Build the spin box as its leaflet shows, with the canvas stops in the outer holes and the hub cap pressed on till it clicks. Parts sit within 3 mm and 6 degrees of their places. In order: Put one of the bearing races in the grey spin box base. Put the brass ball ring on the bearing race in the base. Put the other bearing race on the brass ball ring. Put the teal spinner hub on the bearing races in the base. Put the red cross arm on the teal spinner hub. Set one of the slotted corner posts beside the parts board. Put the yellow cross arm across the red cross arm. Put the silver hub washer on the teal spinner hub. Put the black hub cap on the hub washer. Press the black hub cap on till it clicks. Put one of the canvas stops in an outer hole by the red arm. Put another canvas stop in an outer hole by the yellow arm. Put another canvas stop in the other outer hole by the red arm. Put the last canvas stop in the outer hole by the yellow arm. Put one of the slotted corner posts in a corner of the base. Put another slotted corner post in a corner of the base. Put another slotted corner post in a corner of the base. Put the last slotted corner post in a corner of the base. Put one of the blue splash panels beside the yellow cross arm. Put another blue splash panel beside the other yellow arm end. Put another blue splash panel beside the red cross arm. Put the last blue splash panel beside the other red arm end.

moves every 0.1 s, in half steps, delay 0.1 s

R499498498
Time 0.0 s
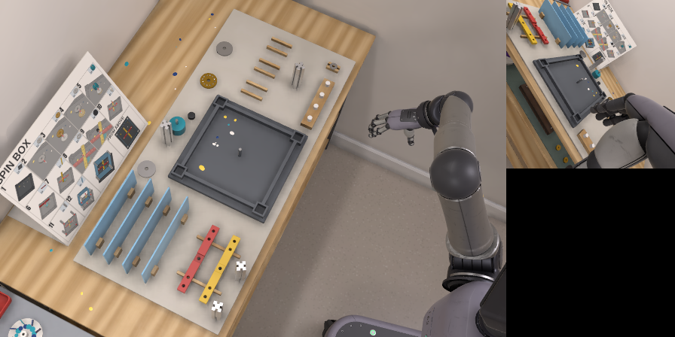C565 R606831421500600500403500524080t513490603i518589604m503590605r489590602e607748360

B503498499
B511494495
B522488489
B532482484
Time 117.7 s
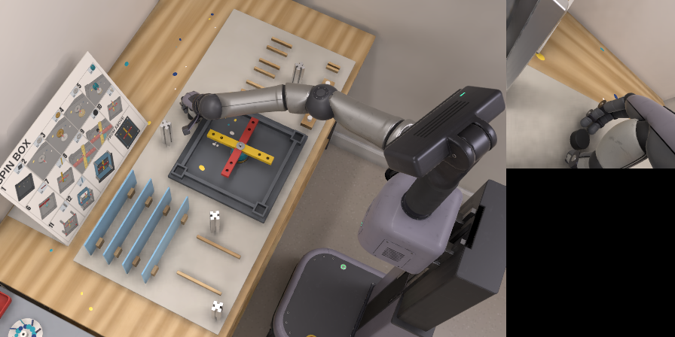C565 R480896471501600500445500583029t513518604i520560605m505560605r492534556e565828444

Ri500495500m500496500
Rt500503500i500494500m500496500
Rt500503500i500494500m500496500
Rt500503500i500494499m500496500
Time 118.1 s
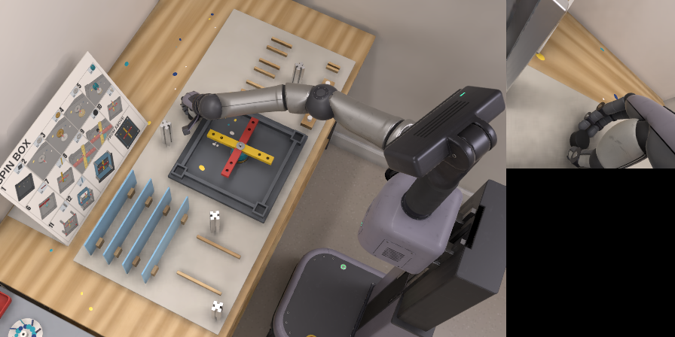C565 R480896471501600500445500583020t513521604i520553606m505556605r492534556e565828444

Rt500499500i500498499m500496500
R501498497m500496500
Rm500496500
Ri500501500m500498500
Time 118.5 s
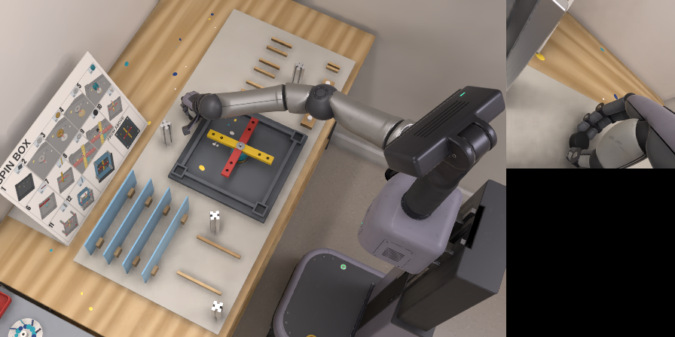C565 R480896471501600500445500583018t513520604i520551605m505551605r492534556e565828444

Rt500508499i500498500m500499499r500500499
Rt501513497i499496499m500497498r500500497
R501494497t500509498i499497499m500498498
R501480497i499496499m500496499
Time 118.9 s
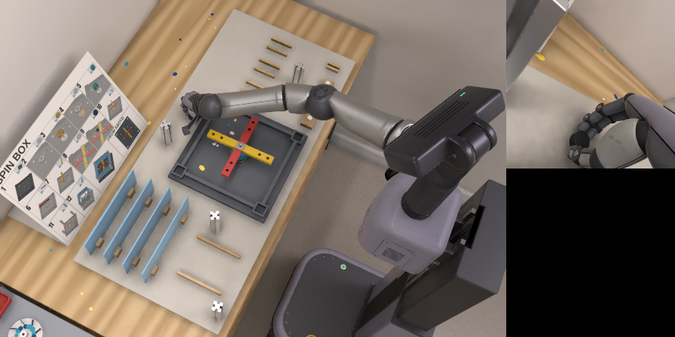C565 R480896471501600500445500583016t513523604i520551605m505551605r492534554e565828444

R504458495t500508498m500495498r500500498e515486521
R513430487500498500500t500510498i499494498r500500498e529472541
R525408476500496500500r500500498e544460555
R546400456500490500500t501511497i499493498m500494498r500500498e561456566
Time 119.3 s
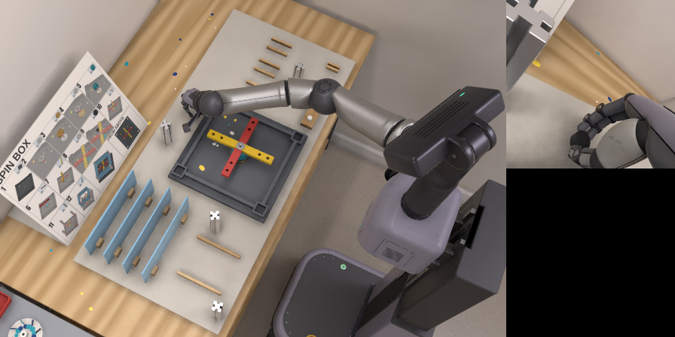C565 R481889470501600500444500583015t513523604i520551605m505551605r492534551e567826446

R564404439500486500500t501513496m499493497r500500498
R580420424500484500500t502515496i499493498r500500498
R590434416500482500500t502516495i499492497m499492497r500501498
R597450409500480500500m500492497
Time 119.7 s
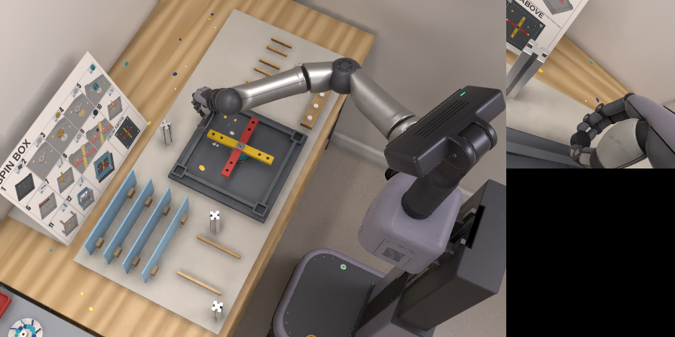C565 R491874460500600501438500579014t513524604i520550605m505550605r492534549e577819457

R600460406499480498500r500501499e572480539
R598470407499480498500r500501499e565488531
R594482411499480498500e555498523
R574498428499484498500
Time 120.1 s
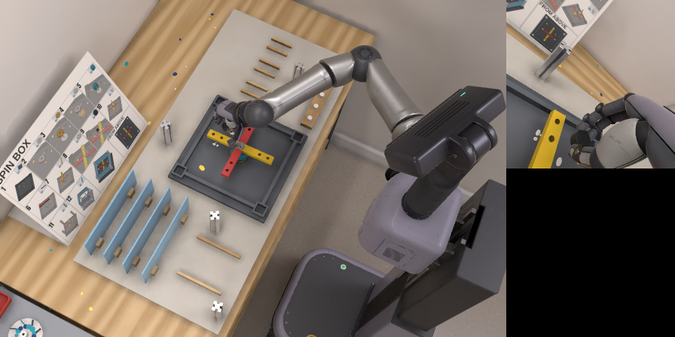C565 R506868446499600501430499571013t513524604i520550605m505550605r492535548e589815464

R553514448499488498500
R529518471
hold
hold
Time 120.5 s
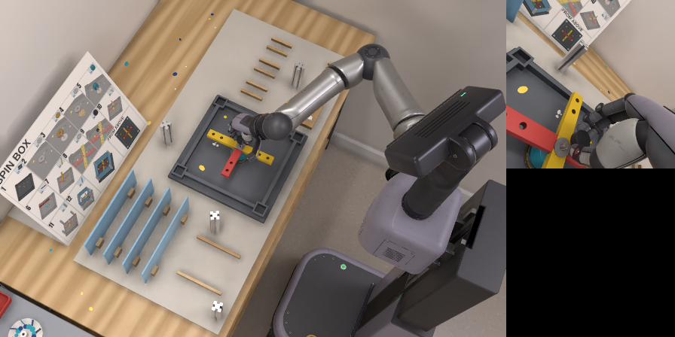C565 R515869438500600500425500567013t513524604i520550605m505550605r492536547e594816466

R502500496
hold
Rt500515496i498492497r500501499
hold
hold
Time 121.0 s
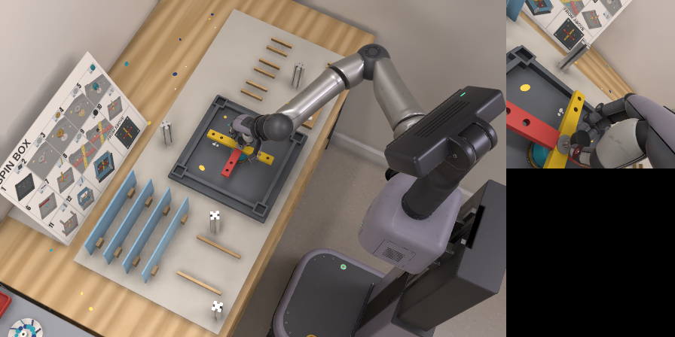C565 R515870438500600500425500567014t513524604i520550605m505550605r492536547e594816466

R499506498500500504500
R499514498501500509500
R500520500502500511500
R500520500503500512500
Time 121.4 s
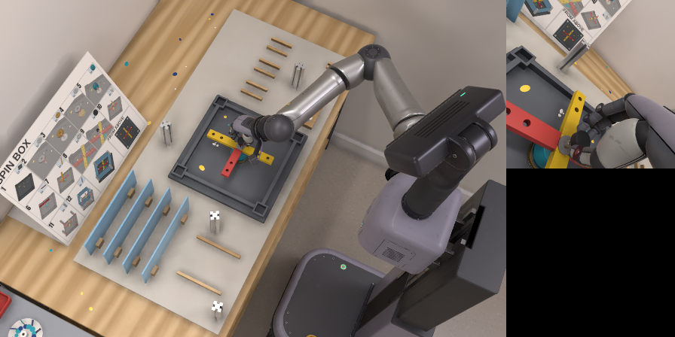C565 R515871438497600500425498567014t512524604i520550605m505550605r492537546e595816466

R500518500
R499516498501500506500
R501516497
R501514497
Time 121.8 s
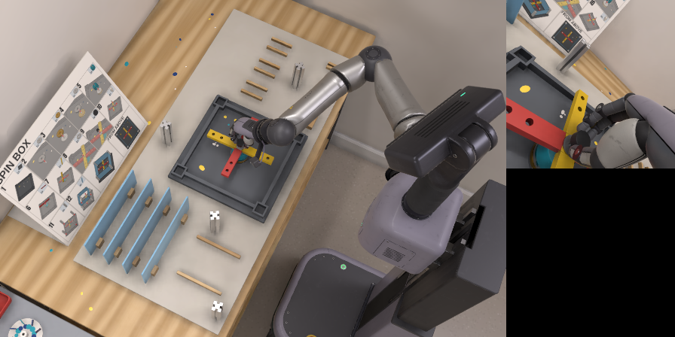C565 R515874438493600501426494566014t512524604i520550605m505550605r492537546e596818466

R501512497
R499508498
R499506498
hold
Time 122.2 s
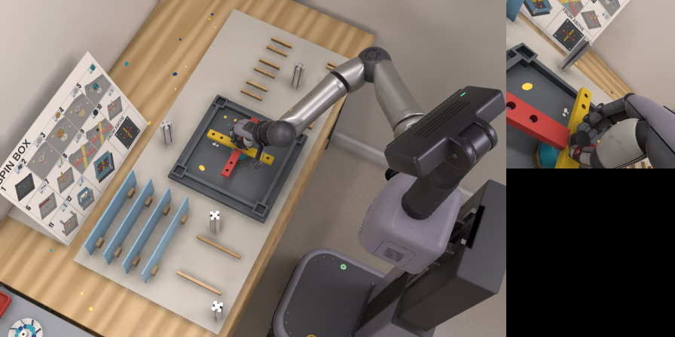C565 R515876438492600501426493567014t512524604i520550605m505550605r492537546e596819466

hold
R501500497t501512497i499494498m500494497
R501498497t500504499i500498499m500498499
Rt500499500i500501500m500501500
R500496500t500498500i500502500m500502500
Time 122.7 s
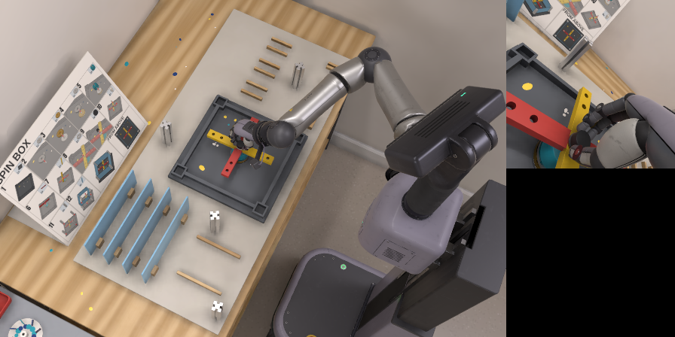C565 R515876438492600501426493567014t512523604i520550605m505551605r492537546e596819466

R501492497500500496500t500497500i500503500m500503500
R501486497499500491500t500496500i500504500m500504500
R500482496497500488500t500496500i500506500m500507500r500499504
R501482497499500487500t500499500m500505500
